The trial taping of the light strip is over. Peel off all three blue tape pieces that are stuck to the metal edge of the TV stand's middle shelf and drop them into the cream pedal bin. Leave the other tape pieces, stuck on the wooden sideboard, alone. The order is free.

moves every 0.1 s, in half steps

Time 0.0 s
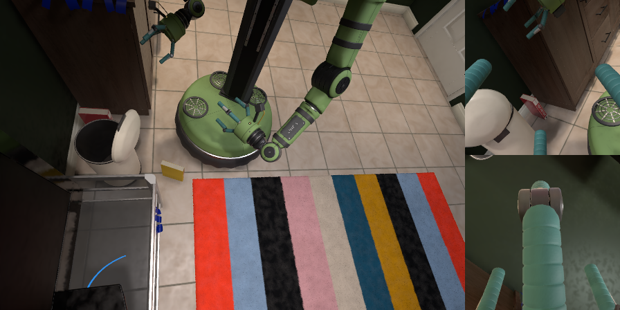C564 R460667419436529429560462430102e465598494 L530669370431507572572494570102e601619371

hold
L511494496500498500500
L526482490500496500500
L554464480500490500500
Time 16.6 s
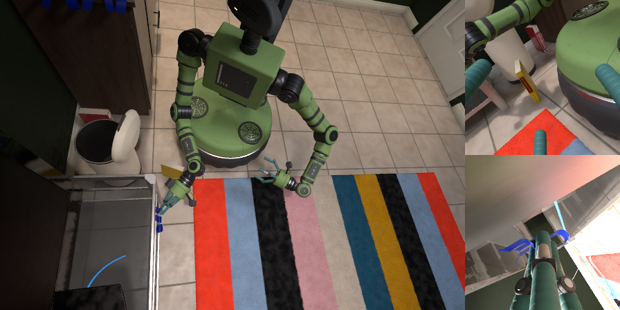C564 R482758293445532423507594535003e492738404 L589752349410507544544495590102e658714382

R515492507484512422500
R517488507486516423500e515506508
R521484507488518423500e518502503
R525478506490520423500
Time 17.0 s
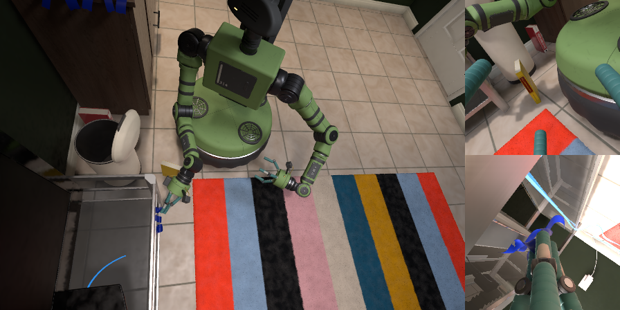C564 R485756294457548424550583524003e494739405 L589752349410507544544495590102e658714382

R529472507492522424500
R537466508496522426500e533492485
R543460509497524429500e531488481
R545458509498522439500e520486477
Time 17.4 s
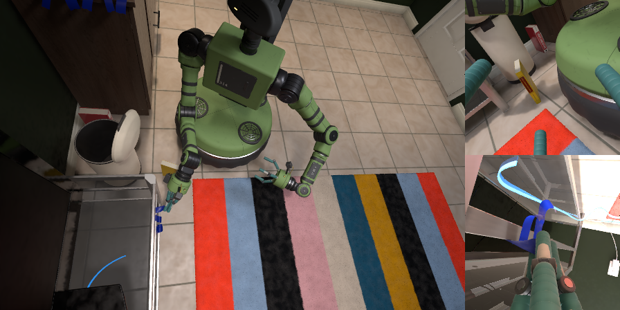C564 R488751295468560427580559513003e498738404 L589752349410507544544495590102e658714382

R549462510500518447500e512486478
R549470508e508490485
R541478507502504478500e508494491
hold
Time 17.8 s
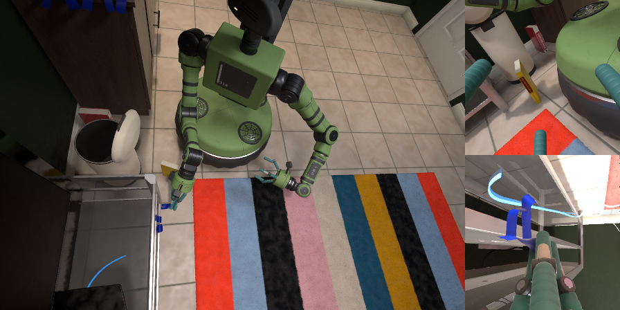C564 R494747297475566429590543509003e500737401 L589752349410507544544495590102e658714382

hold
R500498500
hold
R502498502500500502500
R513492508500494510500
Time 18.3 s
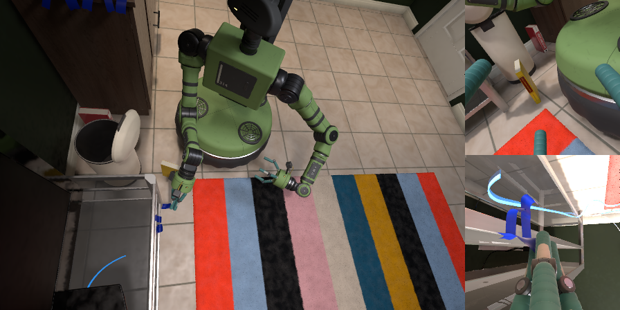C564 R494746297475566429590542508003e500736401 L589752349410507544544495590102e658714382

R525482518505488521500
R536468530510474540500
R542454543515462559500e481504507
R534446550518452576500e463502506
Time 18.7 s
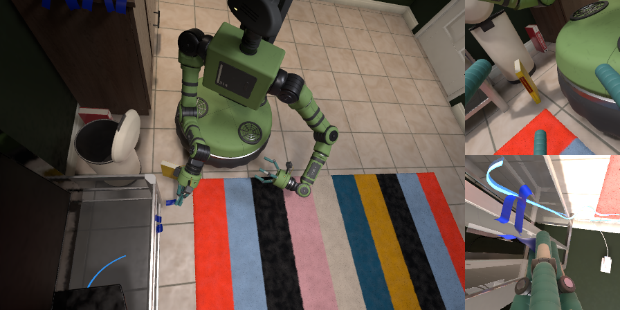C564 R500741301471563428577560522003e500737402 L589752349410507544544495590102e658714382

R526444551518446586500e447500504
R514444549520444590500e435496502
R507446546520442590500e427490498
R501446545522442591500e419484497
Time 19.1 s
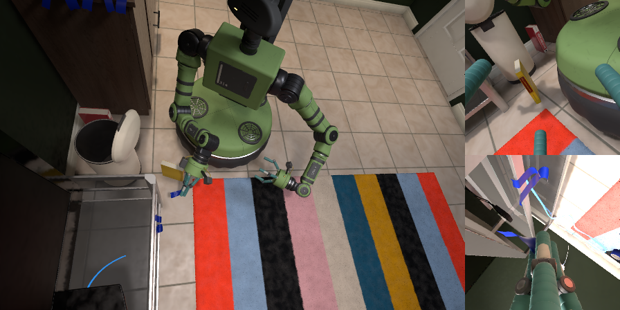C564 R502733309465555424533583545003e491737402 L589752349410507544544495590102e658714382

R495450542522444589500e417480497
R494458536518452578500e426478496
R492466527514462561500
R495478517510476540500
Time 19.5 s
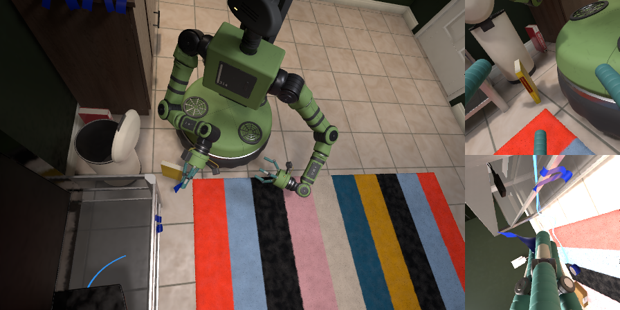C564 R502727314464548420490583555003e479734402 L589752349410507544544495590102e658714382

hold
hold
hold
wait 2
R500498500 L500498500
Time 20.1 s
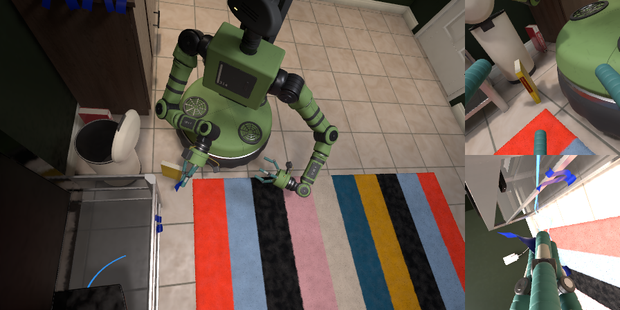C564 R501725315463547420479580556003e477733401 L589752349410507544544495590102e658714382

R500492500e498492502 L500492500e500492500
R500480500e498480502 L500480500e500480500
R500468500e498466502 L500468500e500466500
R500454500e498454502 L500454500e500454500
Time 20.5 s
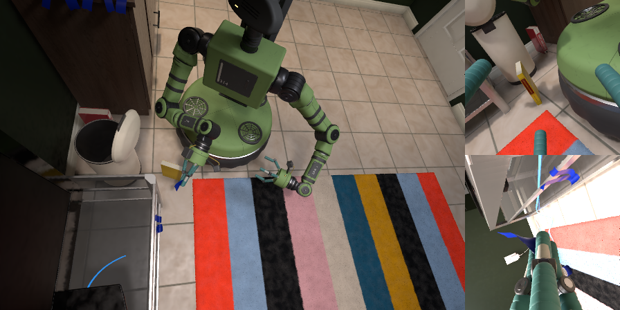C564 R501722315463547419479580556003e477731401 L589749349410507544544495590102e658711382

R500444500e498446500 L500444500e502444500
R500432500e501440496 L500432500e506436501
R500430500e501440496 L500430500e506434501
R500434500e500440498 L500434500e504436501
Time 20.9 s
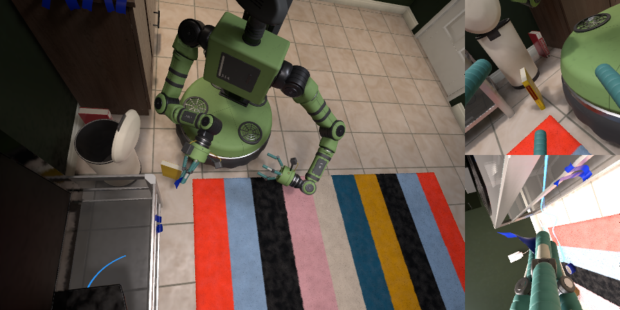C564 R501713315463547419479580556003e477722401 L589740349410507544544495590102e659702382

R500438500e500440500 L500438500e502440500
R500440500e500440502 L500440500e500440500
R500440500e500440502 L500440500e500440500
R500440500e500440502 L500440500e500440500
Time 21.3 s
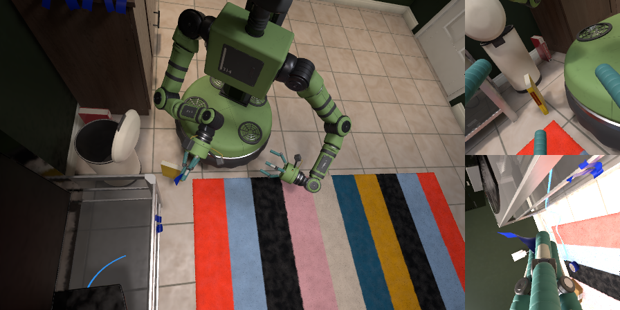C564 R501702315463547420479580556003e477713401 L589729349410507544544495590102e659693382

R500442500e498440502 L500442500e500442500
R500440500e498440500 L500440500e500440502
R500442500e498442502 L500442500e500442502
R500440500e500442502 L500440500e500440500
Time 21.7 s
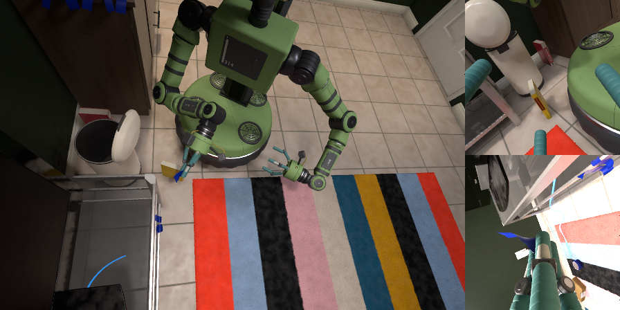C564 R501695315463547420479580556003e477704401 L589721349410507544544495590102e659684382

R500440500e500440502 L500440500e500440500
R500440500e500440502 L500440500e500438500
R500440500e498440502 L500440500e500440500
R500442500e498440502 L500442500e500440500
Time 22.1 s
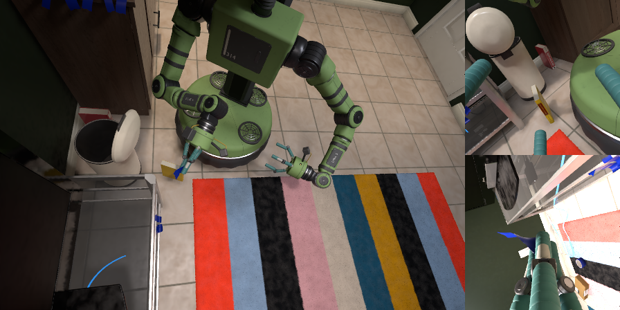C564 R501684315463547420479580556003e477695401 L589711349410507544544495590102e659674382

R500440500e498440500 L500440500e500440502
R500440500e498440500 L500440500e500440502
R500440500e500440500 L500438500e502440502
R500442500e500442502 L500442500e500440500
